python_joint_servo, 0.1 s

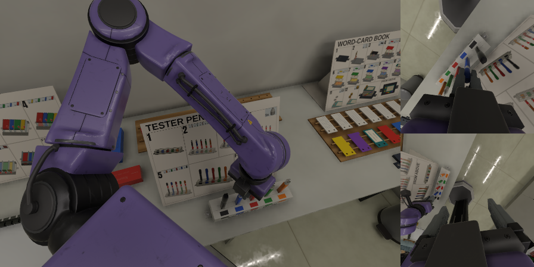R joints 170 40 42 112 -1 -107 80, 380 -188 416, 0 0 -100, 0 -100 0, 94. L joints 120 28 61 130 -56 -75 -75, 327 55 150, 0 0 -100, 15 99 0, 15. Torso joints 765. Base. Head 36 54. Camera 109 43 671, 48 35 -81, 59 -81 0
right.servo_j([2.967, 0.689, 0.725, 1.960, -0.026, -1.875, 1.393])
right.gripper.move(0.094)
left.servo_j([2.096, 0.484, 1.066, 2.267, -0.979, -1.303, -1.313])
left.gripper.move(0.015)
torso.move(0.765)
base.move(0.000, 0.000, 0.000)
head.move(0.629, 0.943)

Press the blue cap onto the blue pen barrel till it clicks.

left.servo_j([2.085, 0.478, 1.056, 2.265, -1.002, -1.291, -1.309])
left.gripper.move(0.000)
head.move(0.626, 0.941)
